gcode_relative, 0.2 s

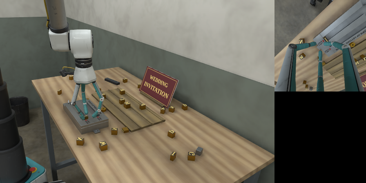R 86 -535 77, 2 1 -100, 100 -7 2, 33, tips 0 -23 200, 19 11 199, -20 12 200. Base. Camera -489 -1112 529, 78 48 -40, 53 -85 3

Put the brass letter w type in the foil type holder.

G91 G1 X-19.9 Y-45.1 Z-0.6 A0.2 B0.4 C-17.8 S33.2
M100 (index) 0.7 1.2 0.3
